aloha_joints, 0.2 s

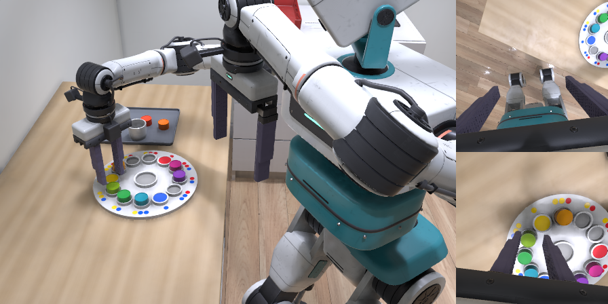R joints 53 62 -46 100 -105 103 -80, 451 -381 59, 0 0 -100, -94 -34 0, 42. L joints 121 8 -80 97 -57 99 -85, 304 -30 302, 0 0 -100, 0 -100 0, 128. Torso joints 314. Base. Camera 660 530 790, -41 -69 -59, -87 50 2
[2.120, 0.142, -1.391, 1.701, -0.991, 1.726, -1.484, 1.00, 0.930, 1.088, -0.801, 1.740, -1.824, 1.790, -1.402, 0.33, 0.314, 0.000, 0.000, 0.000]

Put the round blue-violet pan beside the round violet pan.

[2.120, 0.141, -1.391, 1.700, -0.991, 1.726, -1.484, 1.00, 0.928, 1.170, -0.772, 1.699, -1.786, 1.785, -1.488, 0.33, 0.314, 0.000, 0.000, 0.000]
